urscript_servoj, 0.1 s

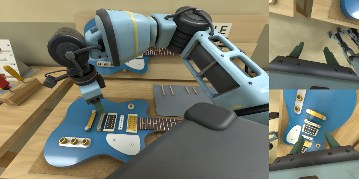R joints 138 19 -96 103 -71 87 172, 438 -33 1018, 0 0 -100, 100 1 0, 70. L joints 130 85 -81 126 104 -107 8, 354 400 1030, 0 0 -100, -59 -81 0, 70. Torso joints 396. Base. Head -32 45. Camera 187 -43 1302, 60 -37 -71, -53 -85 0
servoj([2.4001, 0.3361, -1.6704, 1.8062, -1.2457, 1.5151, 3.0085]) # right
rq_move(92) # right
servoj([2.2711, 1.4767, -1.4122, 2.2046, 1.8170, -1.8645, 0.1317]) # left
rq_move(94) # left
set_torso([0.396])
set_base([0.000, 0.000, 0.0000])
set_head([-0.5574, 0.7851])

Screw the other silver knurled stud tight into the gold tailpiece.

servoj([2.4180, 0.3394, -1.6899, 1.8131, -1.2276, 1.4983, 3.0035]) # right
servoj([2.2699, 1.4762, -1.4132, 2.2045, 1.8155, -1.8631, 0.1316]) # left
rq_move(95) # left
set_torso([0.397])
set_base([0.000, 0.000, 0.0001])
set_head([-0.5546, 0.7852])
